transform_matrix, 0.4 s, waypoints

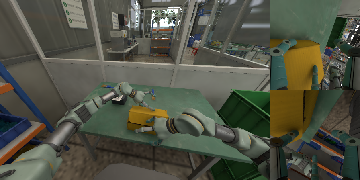R 401 16 120, 18 67 -72, -98 13 -12, 103, tips 0 -59 147, 52 30 147, -52 30 146. L 627 -3 116, 16 -81 -57, 70 -31 64, 115, tips 0 66 146, 56 -33 147, -57 -32 147. Base. Camera 113 17 560, 83 16 -54, 19 -98 0
right matrix: -0.012 -0.983 0.181 0.401 -0.732 0.132 0.669 0.016 -0.681 -0.125 -0.721 0.120; gripper: 0.103; thumb: 0.000 -0.059 0.147; index: 0.052 0.030 0.147; middle: -0.052 0.030 0.146
left matrix: 0.691 0.705 0.159 0.627 0.504 -0.313 -0.805 -0.003 -0.518 0.637 -0.571 0.116; gripper: 0.115; thumb: 0.000 0.066 0.146; index: 0.056 -0.033 0.147; middle: -0.057 -0.032 0.147
base: 0.000 0.000 0.000

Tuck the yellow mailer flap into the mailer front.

right matrix: -0.014 -0.963 0.270 0.411 -0.744 0.190 0.640 0.020 -0.668 -0.192 -0.719 0.087; gripper: 0.107; thumb: 0.000 -0.066 0.146
left matrix: 0.788 0.555 0.268 0.618 0.498 -0.317 -0.807 -0.003 -0.363 0.769 -0.526 0.113; gripper: 0.116; index: 0.057 -0.033 0.146; middle: -0.054 -0.041 0.146
